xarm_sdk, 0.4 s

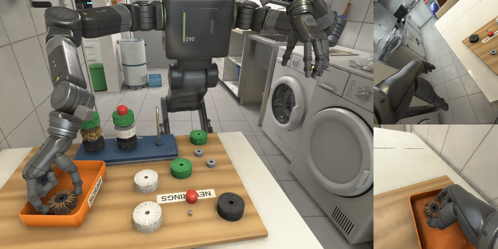R 646 -452 43, 28 19 -94, 57 -82 0, 36, tips 15 10 124, 15 78 125, 6 45 63, -10 43 56, -22 41 51. L 481 184 259, 0 0 -100, -100 0 0, 96, tips 15 12 123, 21 -106 124, 4 -106 125, -13 -107 122, -28 -104 102. Base. Camera 1025 -252 421, -85 18 -49, 20 98 1
right.set_servo_cartesian([645.8, -452.4, 43.2, 180.0, -19.8, 34.9])
right.set_gripper_position(319)
right.move_thumb(15.4, 10.5, 124.2)
right.move_index(15.0, 78.5, 125.4)
right.move_middle(6.2, 44.6, 62.8)
right.move_ring(-10.4, 42.8, 55.7)
right.move_little(-21.9, 41.4, 50.9)
left.set_servo_cartesian([481.4, 183.6, 258.8, 179.9, 0.1, -90.0])
left.set_gripper_position(850)
left.move_thumb(15.1, 12.0, 123.1)
left.move_index(21.1, -105.7, 124.2)
left.move_middle(4.0, -106.2, 125.3)
left.move_ring(-12.5, -106.9, 121.5)
left.move_little(-28.1, -104.4, 102.2)
base.move(0.0, 0.0, 0.0)

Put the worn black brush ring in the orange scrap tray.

right.set_servo_cartesian([648.7, -437.6, 80.0, 180.3, -20.3, 35.3])
right.set_gripper_position(399)
right.move_thumb(15.4, 3.2, 124.2)
right.move_index(14.9, 89.0, 125.4)
right.move_middle(6.2, 43.6, 66.8)
right.move_ring(-10.4, 41.8, 59.7)
right.move_little(-21.9, 41.4, 52.9)
left.set_servo_cartesian([481.3, 183.5, 259.1, 180.0, 0.1, -90.0])
base.move(0.0, -0.1, 0.0)
